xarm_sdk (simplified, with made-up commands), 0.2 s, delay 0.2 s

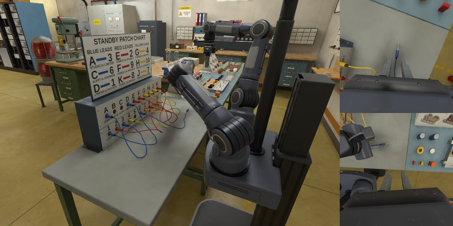R 337 -422 310, 0 0 -100, 14 -99 0, 26. L 420 -306 116, 6 -26 -96, -97 -23 0, 26. Base. Camera 19 797 544, 39 -81 -43, -90 -44 1
right.set_servo_cartesian([337.2, -421.7, 310.4, 179.8, -0.1, 8.1])
right.set_gripper_position(204)
left.set_servo_cartesian([419.5, -305.5, 116.3, 179.9, -15.4, -76.6])
left.set_gripper_position(198)
base.move(0.0, 0.0, 0.0)

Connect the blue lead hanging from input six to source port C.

right.set_servo_cartesian([337.5, -421.1, 310.7, 179.7, -0.1, 8.1])
left.set_servo_cartesian([419.5, -324.2, 93.0, 180.1, -16.2, -78.7])
